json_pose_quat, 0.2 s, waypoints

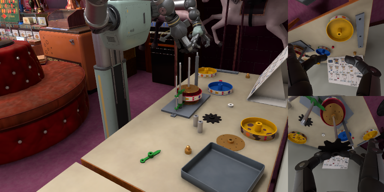R 473 -53 1093, 30 39 -87, -71 70 7, 18, tips 0 -20 129, 23 88 141, 0 16 131, -23 77 145. L 362 413 981, 42 -28 -86, 44 90 -7, 41, tips 0 30 129, 23 -103 129, 0 -29 130, -23 -103 129. Base. Camera 942 -1075 1385, -54 73 -43, 82 57 -6
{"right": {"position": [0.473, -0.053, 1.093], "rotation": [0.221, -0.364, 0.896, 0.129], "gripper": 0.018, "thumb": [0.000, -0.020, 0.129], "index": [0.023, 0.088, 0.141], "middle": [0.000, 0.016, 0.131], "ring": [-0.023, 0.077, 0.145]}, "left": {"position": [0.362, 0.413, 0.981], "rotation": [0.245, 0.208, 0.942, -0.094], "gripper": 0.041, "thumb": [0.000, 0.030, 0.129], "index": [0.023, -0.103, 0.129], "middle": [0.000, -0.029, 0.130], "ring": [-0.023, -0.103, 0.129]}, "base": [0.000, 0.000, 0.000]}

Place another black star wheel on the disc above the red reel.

{"right": {"position": [0.471, -0.043, 1.086], "rotation": [0.223, -0.355, 0.898, 0.131], "gripper": 0.004, "thumb": [0.000, -0.001, 0.117], "middle": [0.000, -0.013, 0.109], "ring": [-0.023, 0.077, 0.146]}, "left": {"middle": [0.000, -0.028, 0.130], "ring": [-0.023, -0.102, 0.130]}}
